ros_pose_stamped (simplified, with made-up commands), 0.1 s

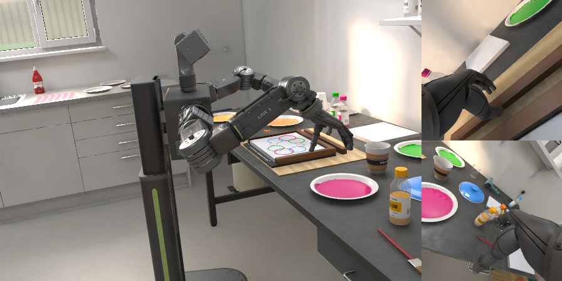R 443 -469 252, 0 0 -100, 100 0 0, 81, tips 13 -10 103, 18 89 104, 3 90 105, -11 90 102, -24 88 86. L 636 292 53, 0 1 -100, -97 -24 0, 35, tips 12 -16 104, 20 -63 105, 6 -63 105, -9 -34 55, -18 -33 50. Base. Camera 118 -1589 645, 0 96 -29, 100 -3 -9
right_pose: {position: {x: 0.4432, y: -0.4694, z: 0.2521}, orientation: {x: -0.707, y: -0.707, z: 0.000, w: 0.001}}
right_gripper: {position: 0.0806}
right_thumb: {thumb_x: 0.0126, thumb_y: -0.0104, thumb_z: 0.1033}
right_index: {index_x: 0.0177, index_y: 0.0890, index_z: 0.1043}
right_middle: {middle_x: 0.0033, middle_y: 0.0896, middle_z: 0.1053}
right_ring: {ring_x: -0.0105, ring_y: 0.0899, ring_z: 0.1022}
right_little: {little_x: -0.0237, little_y: 0.0878, little_z: 0.0858}
left_pose: {position: {x: 0.6357, y: 0.2920, z: 0.0526}, orientation: {x: -0.787, y: 0.617, z: 0.003, w: 0.001}}
left_gripper: {position: 0.0351}
left_thumb: {thumb_x: 0.0122, thumb_y: -0.0155, thumb_z: 0.1043}
left_index: {index_x: 0.0199, index_y: -0.0633, index_z: 0.1049}
left_middle: {middle_x: 0.0057, middle_y: -0.0633, middle_z: 0.1052}
left_ring: {ring_x: -0.0085, ring_y: -0.0342, ring_z: 0.0552}
left_little: {little_x: -0.0182, little_y: -0.0327, little_z: 0.0500}
base: {forward: 0.0000, left: 0.0000, turn_left: 0.000}

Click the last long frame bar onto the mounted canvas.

right_pose: {position: {x: 0.4432, y: -0.4695, z: 0.2518}, orientation: {x: -0.707, y: -0.707, z: 0.001, w: 0.001}}
left_pose: {position: {x: 0.6357, y: 0.2915, z: 0.0500}, orientation: {x: -0.787, y: 0.617, z: 0.002, w: 0.003}}
left_gripper: {position: 0.0349}
left_thumb: {thumb_x: 0.0121, thumb_y: -0.0157, thumb_z: 0.1043}
left_middle: {middle_x: 0.0056, middle_y: -0.0633, middle_z: 0.1051}
left_ring: {ring_x: -0.0086, ring_y: -0.0346, ring_z: 0.0552}
left_little: {little_x: -0.0179, little_y: -0.0327, little_z: 0.0501}
